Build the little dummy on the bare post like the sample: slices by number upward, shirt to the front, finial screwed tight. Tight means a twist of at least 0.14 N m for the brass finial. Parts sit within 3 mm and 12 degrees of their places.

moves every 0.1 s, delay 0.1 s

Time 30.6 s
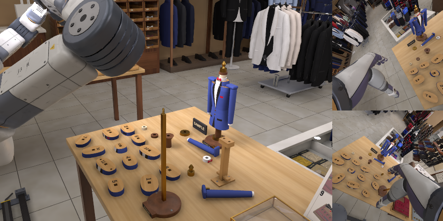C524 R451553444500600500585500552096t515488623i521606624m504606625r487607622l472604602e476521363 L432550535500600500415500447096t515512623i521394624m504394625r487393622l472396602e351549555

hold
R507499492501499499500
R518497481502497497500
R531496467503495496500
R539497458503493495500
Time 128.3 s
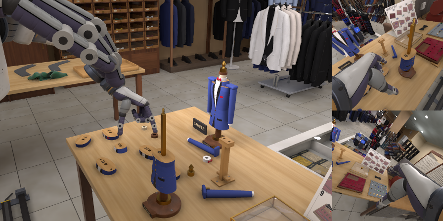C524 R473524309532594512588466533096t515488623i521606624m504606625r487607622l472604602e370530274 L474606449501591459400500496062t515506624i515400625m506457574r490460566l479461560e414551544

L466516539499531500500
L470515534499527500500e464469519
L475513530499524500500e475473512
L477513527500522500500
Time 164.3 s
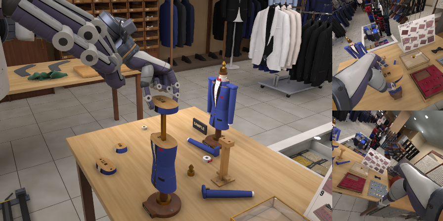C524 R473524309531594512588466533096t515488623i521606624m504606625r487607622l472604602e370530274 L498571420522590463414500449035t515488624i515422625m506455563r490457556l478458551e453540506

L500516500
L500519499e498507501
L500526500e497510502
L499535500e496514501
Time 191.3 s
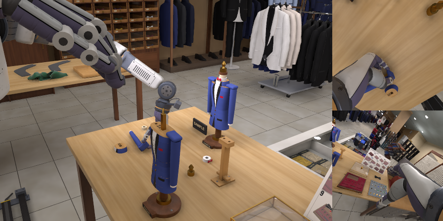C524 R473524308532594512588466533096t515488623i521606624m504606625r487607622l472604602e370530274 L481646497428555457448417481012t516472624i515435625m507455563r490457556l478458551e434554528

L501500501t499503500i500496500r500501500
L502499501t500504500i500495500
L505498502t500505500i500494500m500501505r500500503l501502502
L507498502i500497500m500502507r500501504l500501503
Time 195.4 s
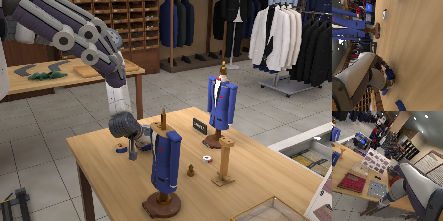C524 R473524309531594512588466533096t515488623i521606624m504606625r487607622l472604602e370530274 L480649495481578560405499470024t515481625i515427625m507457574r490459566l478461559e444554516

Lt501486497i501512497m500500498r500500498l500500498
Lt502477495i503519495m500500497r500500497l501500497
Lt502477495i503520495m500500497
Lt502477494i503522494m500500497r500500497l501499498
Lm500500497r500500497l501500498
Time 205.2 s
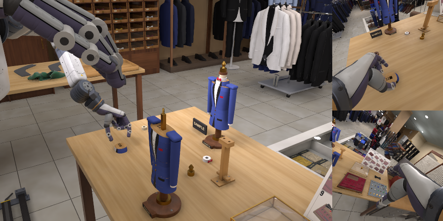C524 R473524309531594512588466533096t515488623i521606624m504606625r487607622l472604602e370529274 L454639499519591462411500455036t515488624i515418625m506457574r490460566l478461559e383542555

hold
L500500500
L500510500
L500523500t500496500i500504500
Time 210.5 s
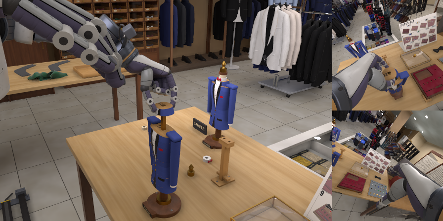C524 R473524309531594512588466533096t515488623i521606624m504606625r487607622l472604602e370529274 L497574420522591464414500448025t515480624i515427625m506455562r490458556l478458551e452550504

L500527500
L500527500e495512503
L500522500e496509502
L500514500e498504502
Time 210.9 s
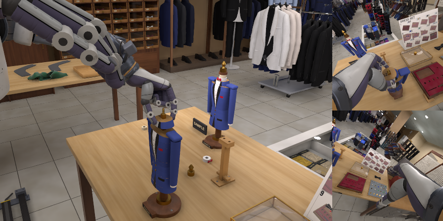C524 R473524309531594512588466533096t515488623i521606624m504606625r487607622l472604602e370529274 L497584420522591464414500448025t515480624i515427625m506455562r490458556l478458551e450555505

L500507500t501485497i502516497r499499500
L500503500t500495499i500505499r500499500
Lt500501500i500499500r500501500
Lt500503500i500497500r500501500
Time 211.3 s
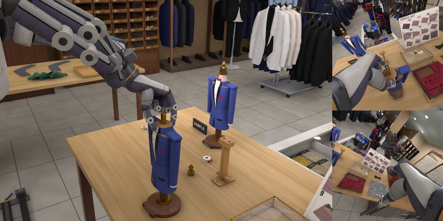C524 R473524308531594512588466533096t515488623i521606624m504606625r487607622l472604602e370529274 L497586420522591464414500448027t515482624i515425625m506455562r490458556l478458551e449555505

Lt500505500i500495500
Lt500507500i500493500m500501505r500501504l500502504
Lt500505500i500495500m500502507l500501503
Lt500502500i500498500m500501508r500501507l501502506
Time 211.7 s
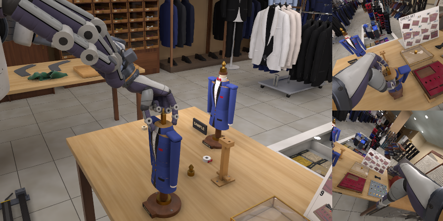C524 R473524309531594512588466533096t515488623i521606624m504606625r487607622l472604602e370529274 L497586420522591464414500448036t515488624i515419625m506456567r490459559l478460553e449555505

L497495504m500500506l501500503
L493486511m500500505r500500504l500500503
L492479524t500497500i500502500r500500503l500501503
L493477538500500501500t501491500i501508500m500500501r500500501l500501502
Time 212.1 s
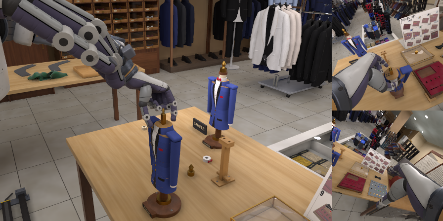C524 R474524308531594512588466533096t515488623i521606624m504606625r487607622l472604602e370529274 L495581424522591464414500448035t515488624i515419625m506457574r490460565l478460558e448554509

L504483546501499501500t500495500i500505500m500500501r500500501l501501502e483485536
L520492546502499502500t500495500i500506500m500499500e483486533
L533505542503498502500t499500500i500499500m500500501e486491524
L537518539503498502500t500501500i500499500
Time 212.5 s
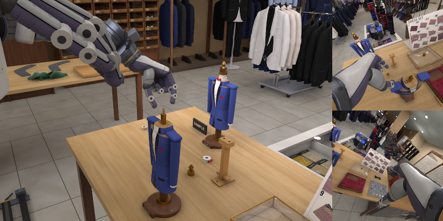C524 R473524309532594512588466533096t515488623i521606624m504606625r487607622l472604602e370529274 L499577439521592466415500447026t515482624i515425625m506456574r490460566l479461560e443550519

L534531534503498502500
L529540530503498501500
L526545527503498501500
L524547526503498501500e493513502
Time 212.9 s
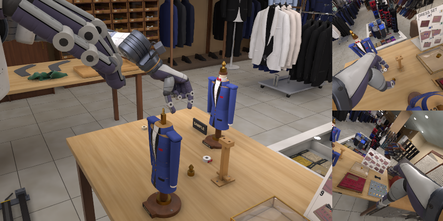C524 R473524309531594512588466533096t515488623i521606624m504606625r487607622l472604602e370529274 L513591453519594470417500445028t515483624i515424625m506457575r490460566l479461560e438553524

L524548526502498502500e495511500
L524547525502498501500e497511498
L524548525503498501500
L524547525503498501500
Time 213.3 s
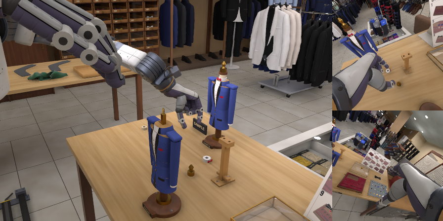C524 R473524309531594512588466533096t515488623i521606624m504606625r487607622l472604602e370529274 L522610463518595474418499443028t515483624i515424625m506457575r490460566l479461560e437557523

L524547525503499502500
L524547525502498501500
L524547524502498501500e506512483
L522546523502498501500
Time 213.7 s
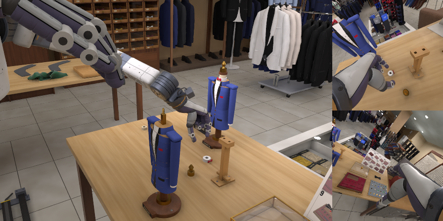C524 R473524309532594512588466533096t515488623i521606624m504606625r487607622l472604602e370529274 L531628473516596477419499441028t515483624i515424625m506457575r490460566l479461560e438563518

L518540520502499501500
L512534515
L507523509
L503512504
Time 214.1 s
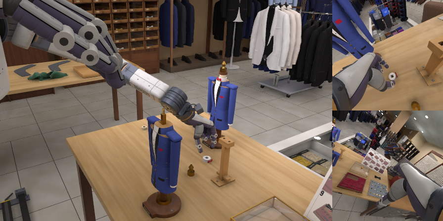C524 R473524309531594512588466533096t515488623i521606624m504606625r487607622l472604602e370529274 L536641480515597479419499441028t515483624i515424625m506457575r490460566l479461560e440567512

hold
hold
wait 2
L500510500501501500500
L500519500t500495500i500505500
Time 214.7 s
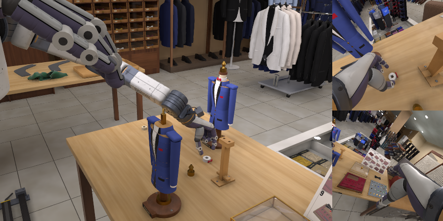C524 R473524309531594512588466533096t515488623i521606624m504606625r487607622l472604602e370529274 L537642480515597479420500441028t515483624i515424625m506457575r490460566l479461560e440568511

L499523500500501500500
L500518499t500495500i500505500
L500511500t500496500i500505500
Lt500496500i500505500
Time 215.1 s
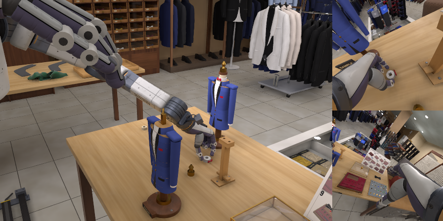C524 R473524309531594512588466533096t515488623i521606624m504606625r487607622l472604602e370529274 L537649480515597479419500442020t515478624i515429625m506457575r490460566l479461560e440571508

Lt500496500i500505500
Lt500496500i500505500
Lt500495500i500505500
Lt500495499i500506499m500500499l500499499
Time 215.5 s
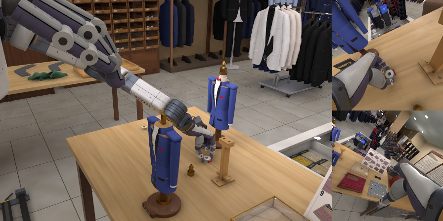C524 R473524309531594512588466533096t515488623i521606624m504606625r487607622l472604602e370529274 L537650480515597479419500442014t515474625i515434626m506457575r490460566l479461560e440571508

Lt500488497i501512496m500500497r500500497l500500498
Lt501483495i502517494l501500497
Lm500500497r500500497l501500497
Lt502481495i503517495m500500497r500500497
Lm500500497r500500497l500500498
